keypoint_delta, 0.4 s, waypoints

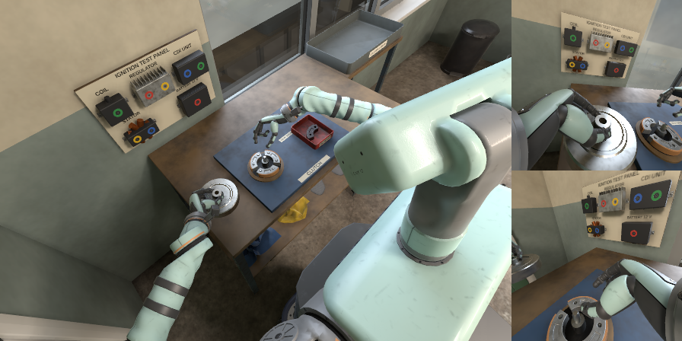R -38 658 566, -36 65 -67, -87 1 49, 20, tips 13 16 104, 13 60 105, 6 36 59. L -172 635 362, 51 57 64, 78 0 -62, 12, tips 13 -22 104, 12 -55 105, 6 -38 52. Base. Camera 1529, -7 82 57, 100 9 0

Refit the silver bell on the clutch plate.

R594489523442493522462493533t500501500i500500500m500500502 L501499501491500507509500492t505472488i506528487m500500500 B500500500
